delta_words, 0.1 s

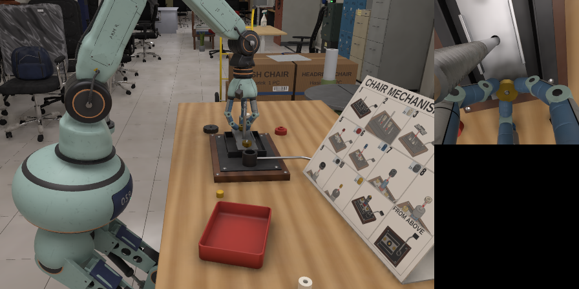R 77 393 1089, 0 100 -8, -76 5 65, 21, tips 0 -18 146, 17 9 147, -16 8 146. Base. Camera 1304, 0 39 92, 100 0 0

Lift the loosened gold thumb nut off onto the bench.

R left 1 up 2 near 1 ccw 29 tipleft 2 close 15t500514494i484489491m518495491 B500500500
